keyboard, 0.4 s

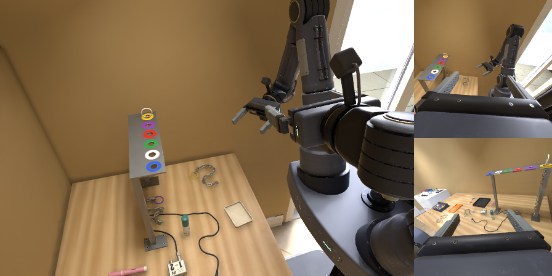R 124 577 785, -66 23 -72, -71 15 69, 110. L 159 265 415, -12 33 94, 98 -12 16, 110. Base. Camera 1645, -2 63 78, 100 4 0

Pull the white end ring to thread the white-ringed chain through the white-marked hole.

R> d1 L> d1 B 71 5 1.3
